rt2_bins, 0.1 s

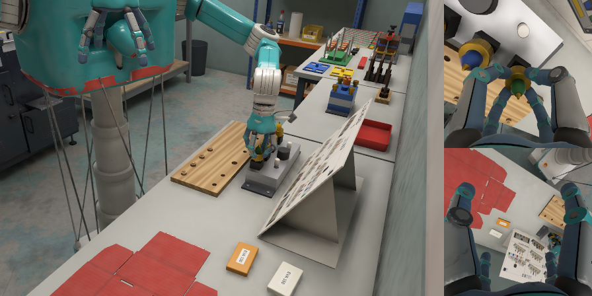R 417 -199 1242, 0 0 -100, 0 100 0, 126, tips 0 -73 123, 72 0 123, 0 72 123, -72 0 123. L 492 187 903, 0 0 -100, 99 13 0, 27, tips 0 20 122, 20 0 122, 0 -20 122, -20 0 122. Base. Camera 1009 -571 1434, -57 65 -50, 73 68 6

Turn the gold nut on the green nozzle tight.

0 128 128 128 128 128 128 0 128 128 128 128 128 128 128 128 128 128 128 128 128 128 128 128 128 82 230 128 128 128 128 128 128 128 128 128 128 128 128 128 128 128
